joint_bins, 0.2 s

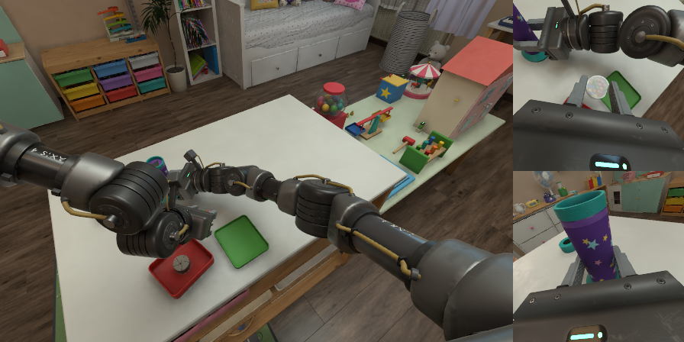R joints 57 -4 -78 38 -11 21 -131, 680 173 844, 36 90 -24, 93 -37 0, 49. L joints 95 13 -116 128 -60 -55 -11, 490 45 916, 62 -33 -71, -47 -88 0, 39. Torso joints 729. Camera 129 -15 1425, 67 -13 -73, -19 -98 0

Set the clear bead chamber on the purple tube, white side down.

128 127 128 126 128 129 128 83 139 144 131 127 125 141 133 83 128
